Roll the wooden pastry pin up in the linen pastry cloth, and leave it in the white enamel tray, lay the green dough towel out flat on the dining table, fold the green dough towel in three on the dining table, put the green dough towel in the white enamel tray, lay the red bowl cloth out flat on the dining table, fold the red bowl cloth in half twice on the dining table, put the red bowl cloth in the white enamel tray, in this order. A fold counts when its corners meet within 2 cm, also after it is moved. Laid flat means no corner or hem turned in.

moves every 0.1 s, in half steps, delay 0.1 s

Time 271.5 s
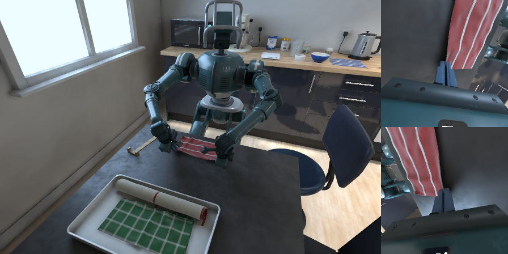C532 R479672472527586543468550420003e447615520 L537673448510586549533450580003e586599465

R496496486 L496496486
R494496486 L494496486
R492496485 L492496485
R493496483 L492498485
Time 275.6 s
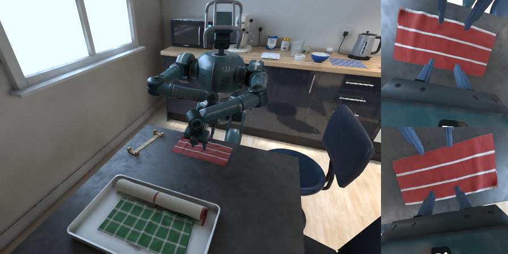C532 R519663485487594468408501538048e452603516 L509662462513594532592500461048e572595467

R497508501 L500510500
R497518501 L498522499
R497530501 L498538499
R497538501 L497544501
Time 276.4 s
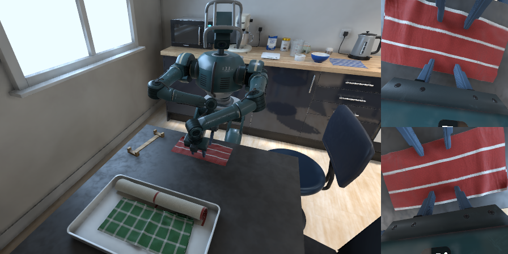C532 R518673485487594469408500538048e452608516 L509674462513594532592500462048e570601468

R500510500 L500510500
hold
hold
R495512502500500500495 L495510502500500500494
R490512506500500500490 L488512505500500500490
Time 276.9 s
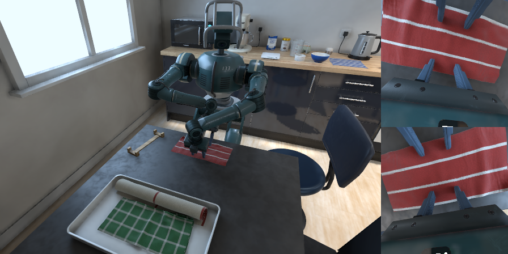C532 R518673485487594468408500538047e452609516 L509674462513594532592500462048e570602468

R485512508502500501490 L486512506500500500490
R483512507503500499490 L488512505500500500490
R483512507503500499490 L487512507500500500490
R483512507503500499490 L487512507501500498490
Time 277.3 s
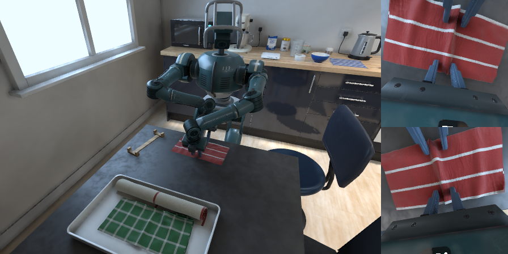C532 R515673486488594467407501538024e450609517 L506675463513594531592500462028e568602469

R482512508504502502490 L485512508502500501490
R485512508504500502491 L487510507502500501490
R488510505502500501493 L491508504500500500491
R494506503503500499495 L496504503500500500494
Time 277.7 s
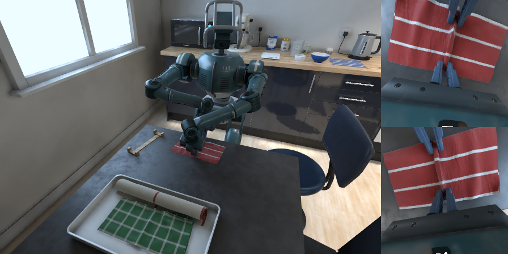C532 R513673487487594467408500538008e448608519 L503674464513594532592500462010e565603470

R496502503 L499500502500500500495
R498496504 L500494500e498490499
hold
hold
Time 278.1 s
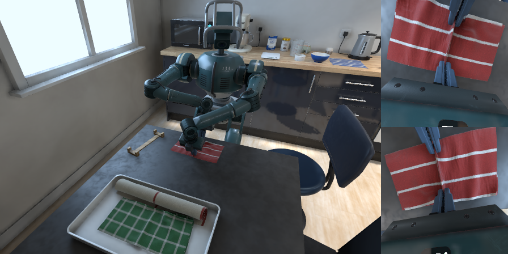C532 R512672487487594468408500538003e447608519 L503674465513594532592500461004e565602470

hold
hold
R500486500 L499486497
R500470500 L499470497
R502444501 L500442500500498500500
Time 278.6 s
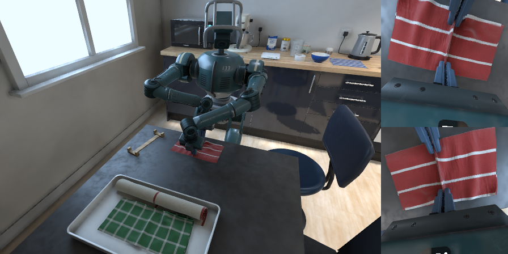C532 R512671487487594469408500538003e447607519 L503673465513594532592500461004e565601470

R503422504500498500500 L501420503
R503402506500494500500 L503402506500494500500
R501394512500490500500 L506394510500490500500
R500396518503484499500 L510394515500484500500e530436500
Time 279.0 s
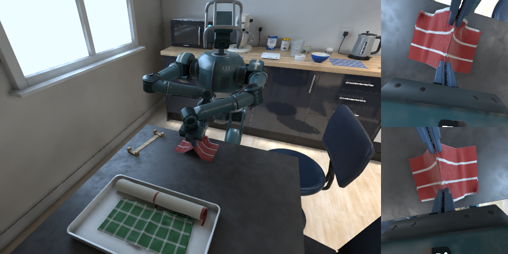C532 R512656488488594468407500536003e446599519 L503658465513594532593500463004e567593469

R496402520503480499500e482444517 L513400518500478500500
R493418521508472498500e477456522 L517416523501468498500
R492440519514462496500e471474525 L520438526503460495500
R487468516519452494500e463500528 L522466532505450491500
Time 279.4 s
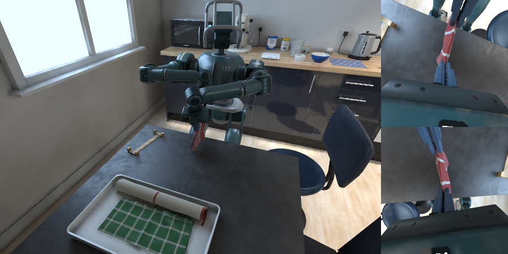C532 R512636492493595469402500522003e442588523 L506638469508594533598500478004e575581469

R482490513524446490500 L520486540506444489500
R481502510528442485500 L520496543504440488500
R481508510530438482500 L521498545500442487500
R481510510531438480500 L520496547499444486500
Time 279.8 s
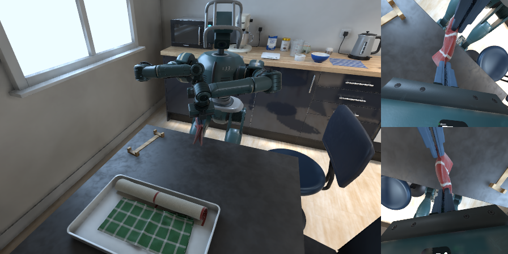C532 R509630496507597477401504485003e434590529 L511634474500591542598490520004e584579468

R481512510532438478500 L518496551499446486500
R481514510533436477500 L519496549497446485500e546464511
R483514511531438476500 L520496547498448483500e543462514
R482512513528440472500 L520496547498450483500e540464514
